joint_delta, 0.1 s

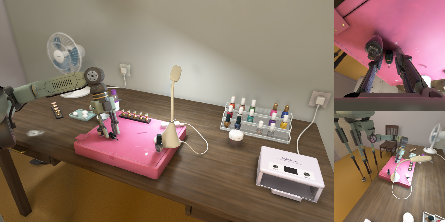R joints -56 80 80 119 78 92 -127, 615 -91 75, -15 -31 -94, 89 -45 0, 32. Torso joints 561. Camera -56 -601 593, 83 31 -45, 36 -93 2

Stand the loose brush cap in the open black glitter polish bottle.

R500500500500500500500481
